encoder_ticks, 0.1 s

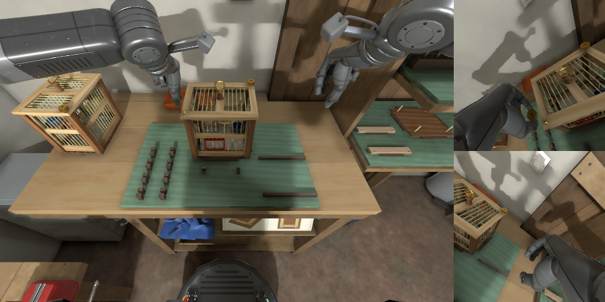R joints 123 58 -102 118 -101 77 -119, 459 -230 1128, 0 0 -100, 100 0 0, 30, tips 15 24 125, 24 69 125, 6 69 125, -10 40 66, -21 39 60. L joints 109 38 -97 107 68 -82 79, 514 133 1084, 1 0 -100, -99 -14 -1, 10, tips 15 -28 124, 15 -62 125, 6 -45 63, -10 -42 56, -22 -42 51. Torso joints 311. Base. Head 0 50. Camera 82 -1 1396, 62 0 -79, 0 -100 0
3446,2712,890,3387,902,2921,694,30,15,24,125,24,69,125,6,69,125,-10,40,66,-21,39,60,3294,2480,950,3267,2824,1117,2945,10,15,-28,124,15,-62,125,6,-45,63,-10,-42,56,-22,-42,51,311,0,0,2048,2049,2618

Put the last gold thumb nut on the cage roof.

3446,2711,890,3386,902,2920,694,30,15,24,125,24,69,125,6,70,125,-10,40,66,-21,39,60,3297,2443,949,3284,2822,1057,3050,0,16,-41,121,17,-51,122,6,-45,63,-10,-42,56,-22,-42,51,311,0,0,2048,2049,2618
